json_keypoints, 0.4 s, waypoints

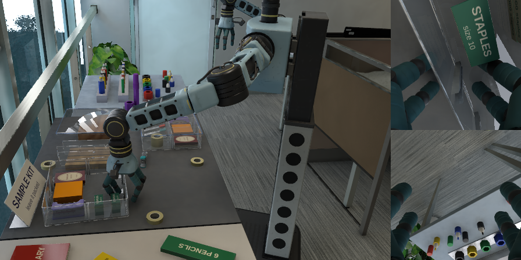R 271 -388 1061, 0 0 -100, 17 98 0, 90, tips 19 -53 131, 19 53 131, -19 53 131, -19 -53 131. L 362 598 820, -5 -1 -100, 99 16 -5, 38, tips 19 27 131, 19 -27 131, -19 -27 131, -19 27 131. Base. Camera -32 1424 1451, 21 -88 -42, -97 -25 4
{"right": {"points": [271.4, -387.6, 1181.5, 261.3, -442.0, 1061.5, 280.5, -333.4, 1061.4], "thumb": [18.6, -53.1, 131.1], "index": [18.6, 53.4, 131.0], "middle": [-18.6, 53.4, 131.2], "ring": [-18.6, -53.3, 131.3]}, "left": {"points": [369.0, 599.3, 940.1, 391.0, 603.1, 818.6, 334.0, 593.7, 821.8], "thumb": [18.6, 27.2, 131.0], "index": [18.6, -26.9, 131.1], "middle": [-18.6, -26.9, 131.2], "ring": [-18.6, 26.8, 131.3]}, "base": [0.0, 0.0, 0.000]}

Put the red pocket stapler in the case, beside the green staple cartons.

{"right": {"points": [271.5, -387.9, 1181.4, 261.4, -442.0, 1061.4, 280.6, -333.5, 1061.4], "thumb": [18.6, -53.3, 131.0], "middle": [-18.6, 53.3, 131.2], "ring": [-18.6, -54.0, 131.2]}, "left": {"points": [371.8, 589.6, 1002.5, 393.8, 593.3, 881.1, 336.8, 584.5, 884.2], "thumb": [18.6, 27.1, 130.9], "index": [18.6, -26.6, 130.9], "middle": [-18.6, -26.8, 131.0], "ring": [-18.6, 26.6, 131.2]}, "base": [0.1, 0.1, 0.001]}
